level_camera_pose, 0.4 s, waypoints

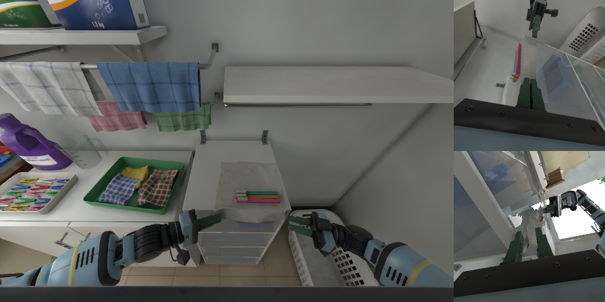R 230 557 221, -97 0 26, -26 -20 -95, 25. L -33 516 218, 88 23 42, -15 96 -22, 2. Base. Head 0 43. Camera 1397, 0 68 73, 100 0 0
R558639305403500526474480405025 L492629305588523542485596478002 B500500500 E500500

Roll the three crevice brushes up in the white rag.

R554639305 L492629305588522542486597479000 E499500
